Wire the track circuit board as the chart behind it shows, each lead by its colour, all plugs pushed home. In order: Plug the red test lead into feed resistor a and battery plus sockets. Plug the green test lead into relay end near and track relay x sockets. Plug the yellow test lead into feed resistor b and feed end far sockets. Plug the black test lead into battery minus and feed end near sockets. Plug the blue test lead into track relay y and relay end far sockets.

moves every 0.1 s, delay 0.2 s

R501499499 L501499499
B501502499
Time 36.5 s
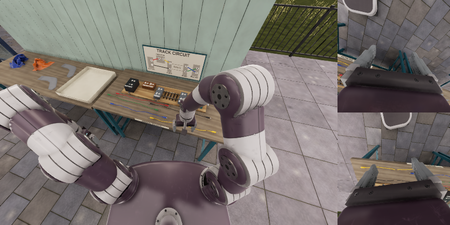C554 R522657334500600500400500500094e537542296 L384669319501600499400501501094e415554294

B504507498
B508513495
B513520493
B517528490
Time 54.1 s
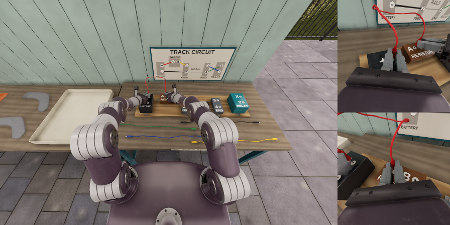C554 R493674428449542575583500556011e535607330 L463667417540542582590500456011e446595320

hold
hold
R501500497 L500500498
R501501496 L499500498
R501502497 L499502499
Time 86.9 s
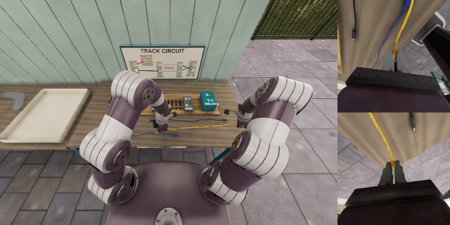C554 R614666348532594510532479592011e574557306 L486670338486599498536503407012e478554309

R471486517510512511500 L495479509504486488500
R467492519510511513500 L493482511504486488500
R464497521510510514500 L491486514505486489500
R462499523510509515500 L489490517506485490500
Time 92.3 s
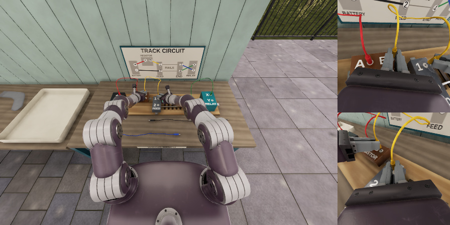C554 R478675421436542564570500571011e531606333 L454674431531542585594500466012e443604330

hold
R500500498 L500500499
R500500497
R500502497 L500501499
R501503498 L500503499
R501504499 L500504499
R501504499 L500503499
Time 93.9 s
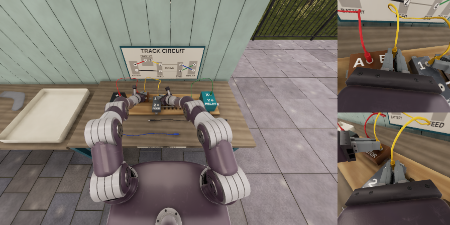C554 R478677421435541564570500571011e530608333 L453677432531542585594500466012e443607331

R501512499 L500510499
R501513499 L500512499
R501516499 L500514499
R501518499 L500515499
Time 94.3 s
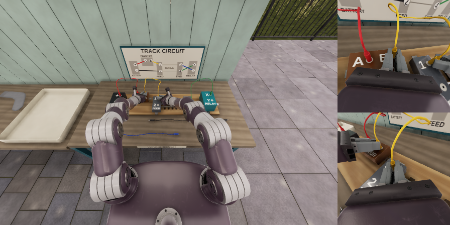C553 R478679422435540565570500571011e530611335 L453678433531540586594500466012e442610332

R501517499 L500516499
hold
hold
hold
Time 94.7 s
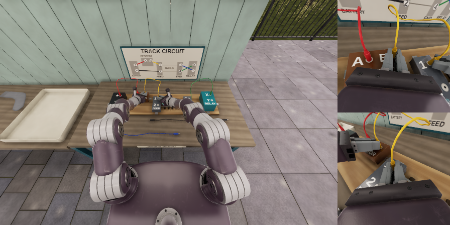C553 R477680423435539565570499571011e530613336 L453679434531539587594501466012e442611333

R501510499 L501510499e502503497
R501505499 L501505499
R501501499 L501501500
R501498499 L501498500
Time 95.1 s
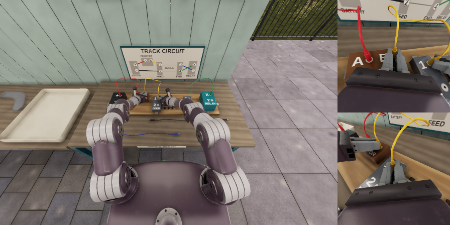C553 R478680422435540565570500571011e530613335 L453678433531540586594500466012e442611332

R501497499 L501497500
hold
hold
hold
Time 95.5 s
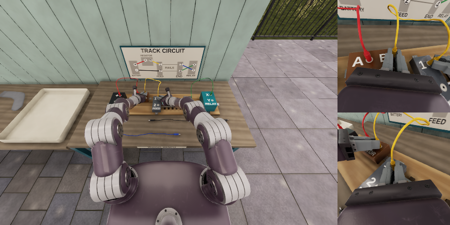C554 R478680421435542564570500571011e530610333 L453678432531543585594500466012e443609329

hold
R501498498
hold
hold
hold
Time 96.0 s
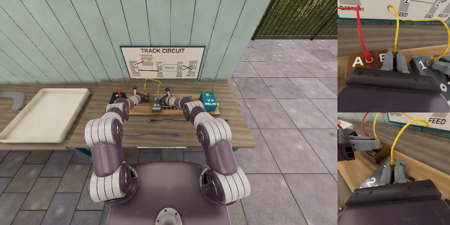C554 R478680421436542564570500571011e530610333 L453678431531543585594500466012e443609329

hold
R501498498500500500518 L501497499500500500518
hold
hold
hold
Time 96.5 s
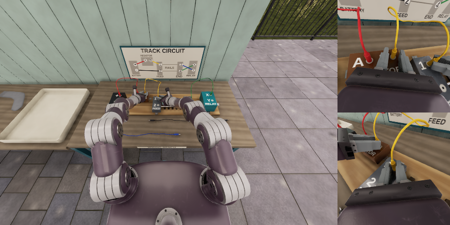C554 R478679421436542564570500571029e530609333 L453678432531543585594500466030e443608329

hold
hold
R502498498 L500498497
R504496496 L499496494
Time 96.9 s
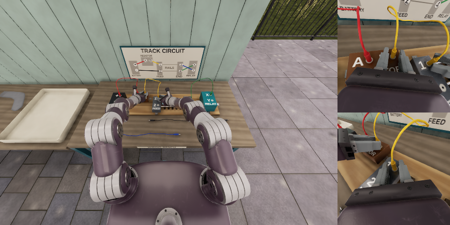C554 R478680421436542564570500571029e530609333 L453678432531543585594500466030e443609329

R508492492 L498493490
R513489489500499499500 L499489485499501501500
R521486486499498496500 L501485481497504502500
R529483483498497493500 L505482477495507504500
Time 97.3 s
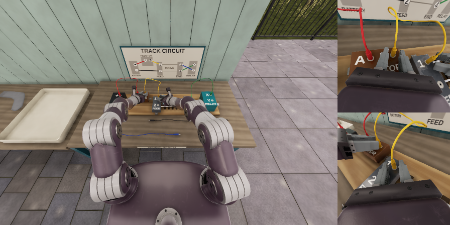C554 R481677418436543564570499571029e532605332 L453676428531543585594500466030e443605327

R537481481497497489500 L509480476493509506500
R543481481496495486500 L513479476490512508500
R546481482495494484500 L515480476489513509500
R548482483495495483500 L516484476489513510500
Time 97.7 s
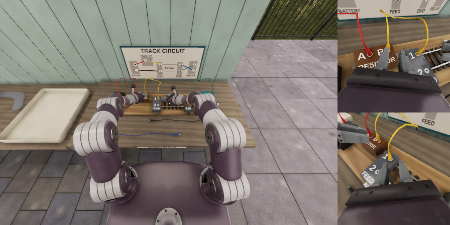C554 R495670412440554559566492575029e539590329 L455668419537553576589504454030e442590324

R548485483495495482500 L515489477490512511500
R547490483496495482500 L513493477491512513500
R547494483496496482500 L512496478492511515500
R547498483497496481500 L512499479492510516500
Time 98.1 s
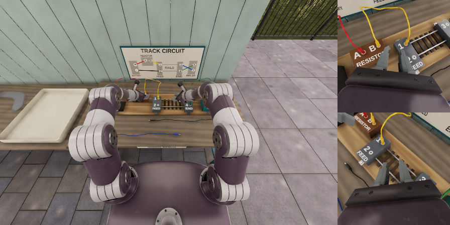C554 R515664405451570552557481580029e546575325 L461663410539569561579510439030e445577323

R546500484497496481500 L511501479493509516500
R546502484497496481500 L510502479493509516500
R546502484496497482500 L510501480492510516500
R546501484495496482500 L509501481491510515500
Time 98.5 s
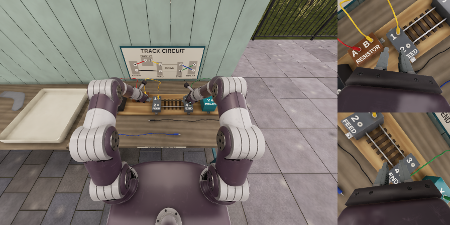C554 R531664400466581547548472583029e550568323 L464664402530581550568519429030e449570322

R546501483494496483500 L509501481491510514500
R546502483492496483500 L509502481491510514500
R546501483491495483500 L508501481491510514500
R546501482491495484500 L507501482491510514500
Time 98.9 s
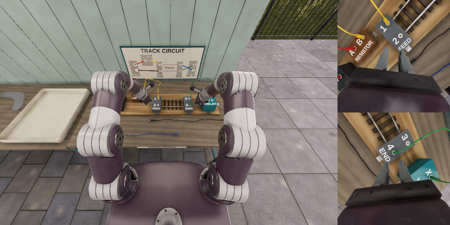C554 R550664393484590540535468588029e555562322 L468664394518591536552523418030e455563323

R546501482490496484500 L507501482490510514500
R547500483490496483500 L507500482490510515500
R547499484491495483500 L506499482491510515500
R546499483491495484500 L506499482491510514500
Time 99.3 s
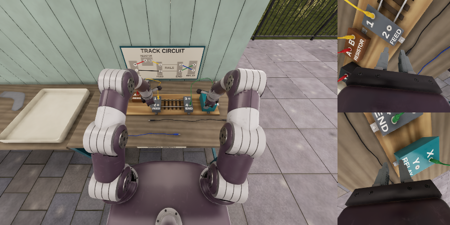C554 R571665386505597525520474594029e560561322 L471665386500598520533519408030e463562323

R545499483490496484500 L506500482490510514500
R544501484490496484500 L506502483490510514500
R541507485491496485500 L506507484491510514500
R537515486491496486500 L505515484492510514500
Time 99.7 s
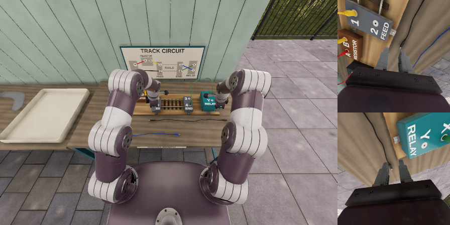C554 R590665380525596513509484598029e564562322 L474665379482598509515512402030e470563324

R530523489491496489500 L504523487493509513500
R523527492492497491500 L502528489494507512500
R515526494494498494500 L501527492495505510500
R509520496496499496500 L500521494497503507500
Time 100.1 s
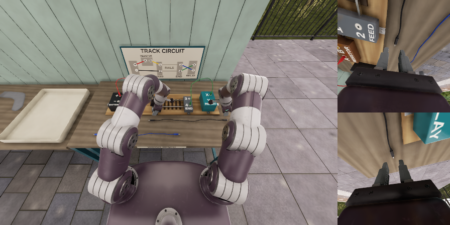C554 R603674375539592503502496600029e567570327 L475674374464593502501503400030e478572327

R504511497498499497500 L500513496499502504500
R501504498
hold
L499499499
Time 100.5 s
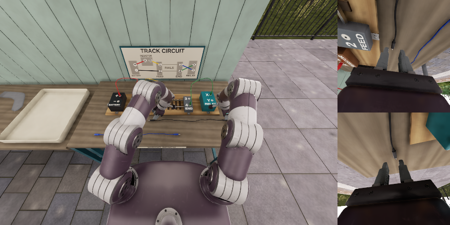C554 R605680374542591500501500600029e568575329 L476680373457590501498500400030e481577328

hold
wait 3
R497498499 L497499499
hold
hold
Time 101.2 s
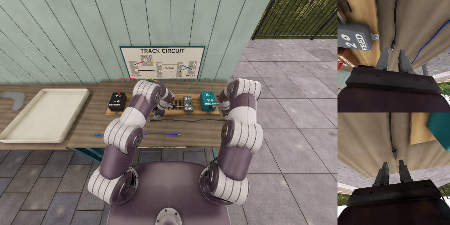C554 R606681374542591500500500600029e568576329 L476680373457590501498500400030e481577328

hold
R500503500500500500503 L497503499500499500503
R500508501 L494508500
R501515502 L490515500500499499500
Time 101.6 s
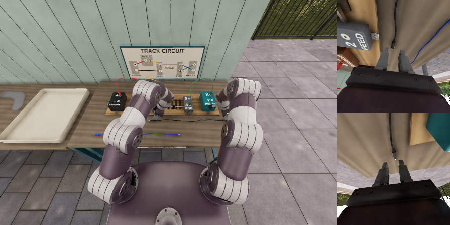C554 R605681374542591500500500600032e568576329 L475681373457590501498500400030e481578329

R502520502500499500500 L487520500500499499500
R504521501 L487521500500499500500
R506518500 L488519500500499500500
R506514499500500500500 L491515499
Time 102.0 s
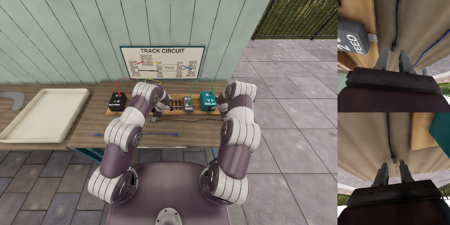C554 R606689375542591500500500600032e570583332 L471688373458591499500499400033e479583331

R504510499 L494511499
R502506499 L497507499
R500503499 L498504499
R499501500
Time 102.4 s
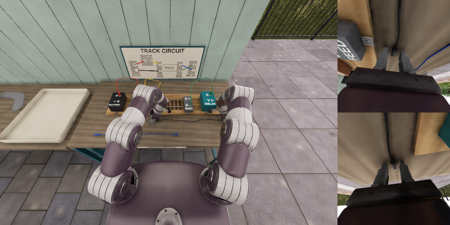C554 R608694375542591500500500600032e571587333 L468693373458591499501499400033e478586333

L499501499
hold
hold
R499500499500500500468 L500500499500500500468
R500499499 L501500498
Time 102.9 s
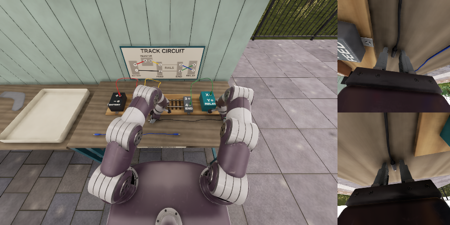C554 R609694376542591500500500600032e571588334 L468694374458591500500500400032e478587334

hold
hold
hold
R499498499 L500499498
R498495499 L501496499
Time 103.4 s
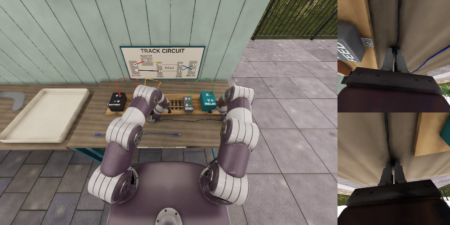C554 R609694375542591500500500600011e571588333 L468694373458591500500500400011e478587333

R497491500 L501491499
R495484499501500501500 L501484499501499499500
R493477499502502502500 L501478499502498498500
R491471500504504504500 L500473500503496495500
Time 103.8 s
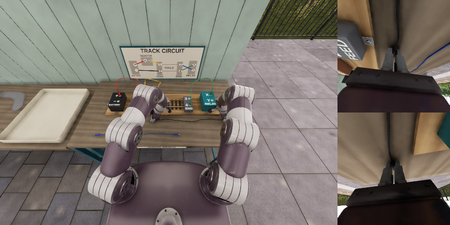C554 R608691375542591500500500600011e571585332 L469691373458591500501500400011e478584332

R489468501506506506500 L498469500504494492500
R488466502509508508500 L495467500505491489500
R487466502511510510500 L494467501506490487500
R486465502512511511500 L494467501507489486500
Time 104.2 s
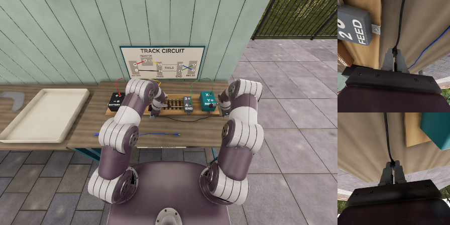C554 R604679376535594506508491599011e569573327 L469679373468595502510506401011e473572328

R486465503512512512500 L494467501507489486500
R487465503512512512500 L493466501507488486500
R487465503512511512500 L493466502507488485500
R485467504512511512500 L492468502508489486500
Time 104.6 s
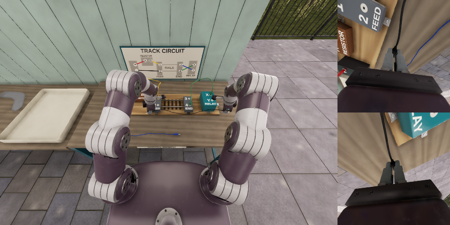C554 R599664378521596517527477594011e569561319 L467665374487599509527512405011e464559320

R482470505512511512500 L491471502508489487500
R478477506512511513500 L487477502508487487500
R473484506511510514500 L483483503508486488500
R468491507510510515500 L479490503508486490500
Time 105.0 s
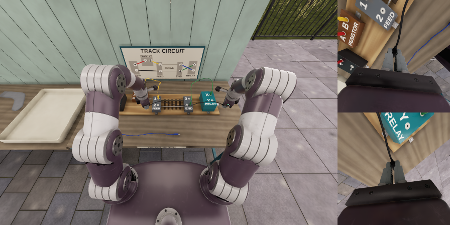C554 R591652380509595532546468583011e568553312 L463653376505598519546515413011e456551312

R464495508510510515500 L477495503507485491500
R461497508510509515500 L475497503508485491500
R459497508510507516500 L473498503508485491500
R457498508508504517500 L471498503508485490500
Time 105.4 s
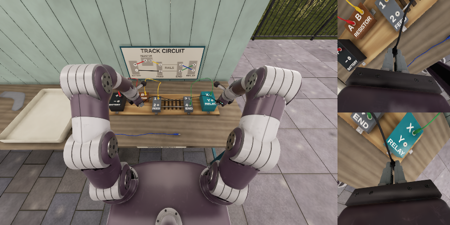C554 R577650383495590544564469571011e564551309 L454651377513594532566516426011e450549308

R455497509507502518500 L469498504508486489500
R452497510507500519500 L466497504508487488500
R450497509507498520500 L464497504509488487500
R449497508506497520500 L461497505509489487500
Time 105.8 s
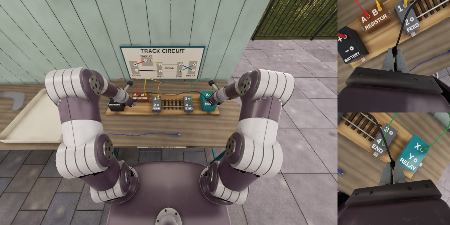C554 R559649387476581553573479565011e561553308 L441650380520587545581511443011e442551306

R449497508506496520500 L459497505510490487500
R450501509506496518500e492515514 L459498505510490486500
R451507509506497517500 L458500505511490487500
R451516508506497514500 L456504505511490490500
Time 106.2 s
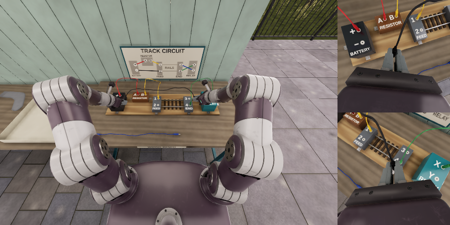C554 R538649391454567558574493567011e558558311 L425649382529575560590500457011e431557304

R452522508507497512500 L454509505513490493500
R454528508507498509500 L452515505514490496500
R455531507507498508500 L451520505515489498500
R459530506507498507500 L455521504514489500500
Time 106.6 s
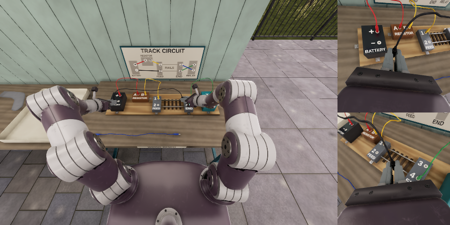C554 R519657395441553561572500570011e552570319 L406653385527559576595495469011e419567305

R466526505506499506500 L461518503512491501500
R476519503504499504500 L473512502509493501500
R485512501503499503500 L483508501506495501500
R493506500 L493503500
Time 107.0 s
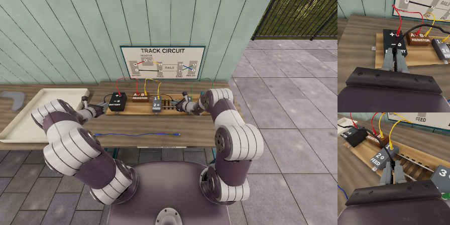C554 R504668397436544563570500571011e546583324 L389661387517545588598499481011e410581305

hold
L502499499500500500500
hold
hold
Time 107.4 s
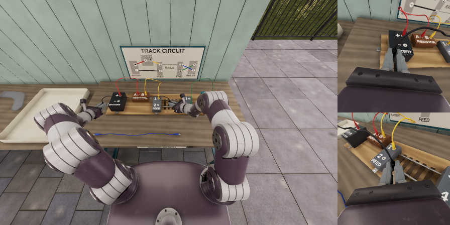C554 R502670397435542563570500571011e544586325 L387662387515542589599500483011e409583305

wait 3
R502499498 L503498499
hold
R502499499
hold
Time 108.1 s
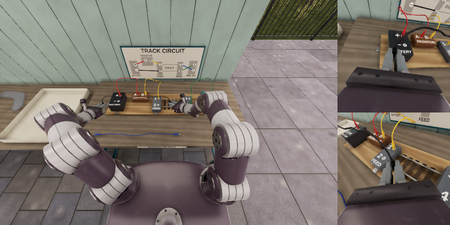C554 R502670397435542563570500571011e544586325 L388662387515542589599500483011e409583305

hold
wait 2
R496500500 L505499503
R490500502 L509500509
R480501506 L515501516
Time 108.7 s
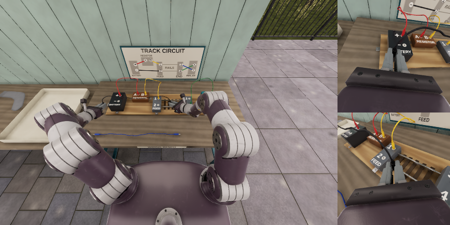C554 R502670397435542563570500572011e544586325 L388662388515542589599500483011e410583306

R473501508 L519502522
R468502509500501500500 L523502526
R467502508 L523502527501500500500
R471503507 L522503524
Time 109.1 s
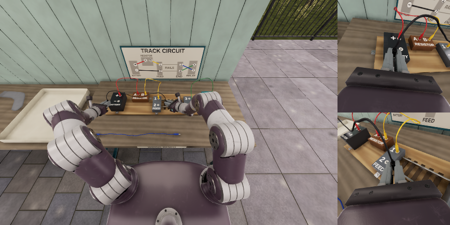C554 R491671401435542563570500571011e537589326 L395663397515543589599500483011e414584311

R476503506 L518503519
R483504504 L513504513
R490505502 L508504508
R495504500 L505503504
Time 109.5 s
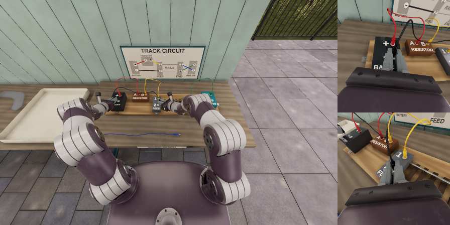C554 R480673404436543564570500571011e531593327 L403665405515542589599500483011e418588316

R498502499 L503502502
R500500499 L502500500
hold
hold
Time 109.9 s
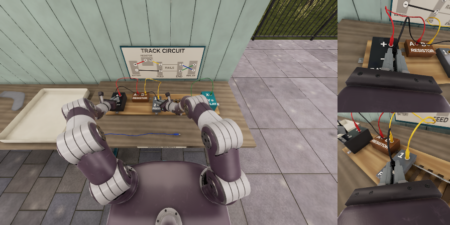C554 R479675404436542564570500571011e530595327 L404667407515542590599500483011e419589317

hold
R500499499 L501499498
R500500498 L500500498
R500502498 L500501498
R501504498 L501503499
R501504499 L501504499
